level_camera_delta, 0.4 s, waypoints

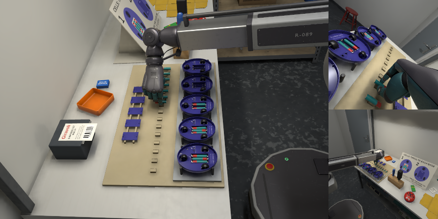R -89 741 820, 0 100 0, -12 0 -99, 0, tips 15 37 121, 17 58 122, 7 33 75, -8 29 69, -17 31 60. Base. Camera 778, -7 69 72, 100 10 0

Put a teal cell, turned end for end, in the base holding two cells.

R493475482500570500500t501506498i501495499m500500500r500500498l501500501 B500500500
